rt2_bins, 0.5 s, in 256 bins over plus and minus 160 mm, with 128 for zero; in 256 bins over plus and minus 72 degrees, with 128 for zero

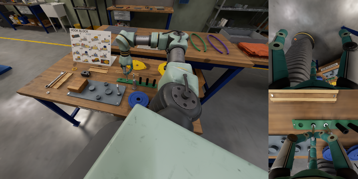R 399 -494 917, 0 1 -100, -98 18 1, 4, tips 0 -11 145, 8 5 145, -9 5 145. L 415 409 1055, 0 0 -100, 98 17 0, 142, tips 0 82 147, 71 -41 147, -71 -41 147. Base. Head -58 50. Camera 65 -66 1363, 34 -55 -77, -85 -53 0

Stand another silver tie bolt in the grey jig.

0 180 185 153 128 128 135 255 128 128 128 128 128 128 128 128 128 128 128 128 128 128 128 0 128 128 128 128 128 128 128 128 128 128 128 128 128 128
